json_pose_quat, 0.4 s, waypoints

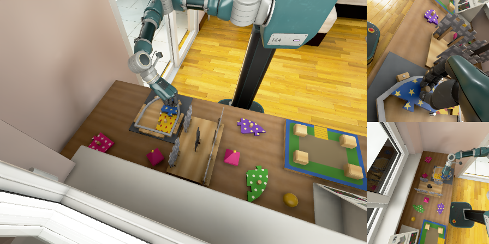R 314 -449 58, 1 -1 -100, 38 93 0, 5, tips 15 36 125, 24 55 125, 6 57 126, -10 43 56, -22 42 51. Base. Camera 802 -299 669, -53 -11 -84, -12 99 -5
{"arm": {"position": [0.314, -0.449, 0.058], "rotation": [0.005, 0.192, 0.981, -0.002], "gripper": 0.005, "thumb": [0.015, 0.036, 0.125], "index": [0.024, 0.055, 0.125], "middle": [0.006, 0.057, 0.126], "ring": [-0.010, 0.043, 0.056], "little": [-0.022, 0.042, 0.051]}, "base": [0.000, 0.000, 0.000]}

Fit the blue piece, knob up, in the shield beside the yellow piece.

{"arm": {"position": [0.313, -0.449, 0.048], "rotation": [0.011, 0.173, 0.985, -0.011], "gripper": 0.000, "thumb": [0.015, 0.047, 0.121], "index": [0.023, 0.050, 0.124], "middle": [0.006, 0.051, 0.123], "ring": [-0.011, 0.044, 0.055]}}
